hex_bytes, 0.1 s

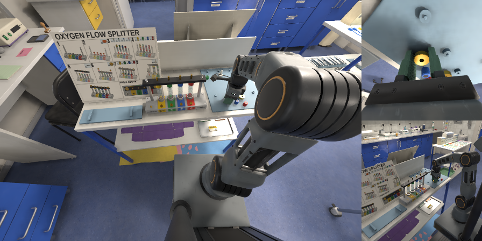R 242 471 412, 0 100 0, 32 0 95, 27. Base. Camera 495, 0 86 52, 100 0 0

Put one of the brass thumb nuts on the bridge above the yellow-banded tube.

80080079A800800800C78800800800
